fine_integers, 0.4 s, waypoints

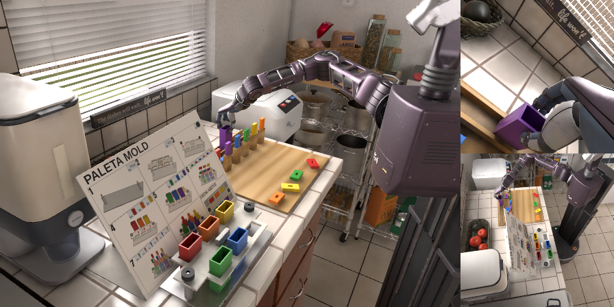R 513 -446 95, 0 0 -100, 86 -51 0, 24, tips 13 20 105, 20 57 105, 5 57 105, -8 34 55, -18 32 50. Base. Camera 473 739 643, 2 -88 -48, -100 -4 3
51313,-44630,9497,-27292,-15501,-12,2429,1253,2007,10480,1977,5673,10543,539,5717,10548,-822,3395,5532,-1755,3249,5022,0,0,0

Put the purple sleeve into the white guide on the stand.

50900,-43535,16835,-27292,-15500,-34,668,1449,4128,9819,1878,4818,10272,444,4867,10176,-822,3395,5332,-1755,3249,4822,0,1,1
